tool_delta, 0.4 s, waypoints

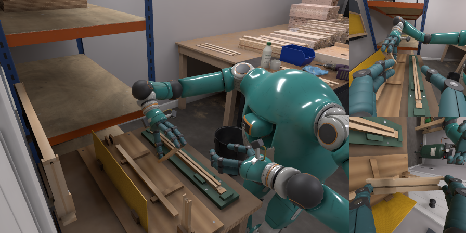R -13 500 647, 42 64 -64, 39 -77 -51, 126, tips 0 -81 142, 12 81 142, -12 81 143. L 141 441 569, -59 17 79, 80 0 60, 55, tips 0 37 145, 12 -35 146, -12 -35 146. Base. Camera 676, 0 50 87, 100 0 0

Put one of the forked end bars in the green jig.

R545547502454500503500t500510504i500493503m500491504 L500500500500500500501t500500500i500500500m500500500 B500500500
